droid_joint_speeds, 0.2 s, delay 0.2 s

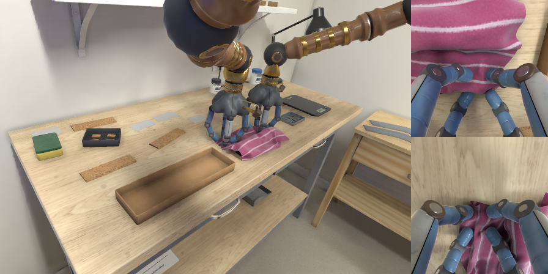R joints 62 66 -117 89 64 -64 -96, 614 -378 918, 0 0 -100, -70 71 0, 36, tips 0 -28 179, 29 0 178, 0 28 178, -29 0 178. L joints -8 54 -84 55 56 -75 21, 632 -197 919, 0 1 -100, -70 71 0, 36, tips 0 27 179, 28 0 179, 0 -28 179, -28 0 179. Torso joints 618. Base. Camera 161 406 1367, 59 -63 -51, -68 -72 10

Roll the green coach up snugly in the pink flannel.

[0.01, -0.01, -0.01, 0.03, -0.02, 0.00, 0.03, 0.89, 0.000, 0.013, -0.004, -0.020, 0.003, -0.003, -0.001, -0.021, -0.004, 0.017, 0.003, -0.003, -0.01, -0.01, 0.00, 0.02, -0.01, -0.01, 0.03, 0.90, 0.000, -0.016, -0.001, -0.008, -0.001, 0.000, 0.000, 0.009, 0.000, 0.013, 0.000, -0.001, 0.000, 0.000, 0.000, 0.00]
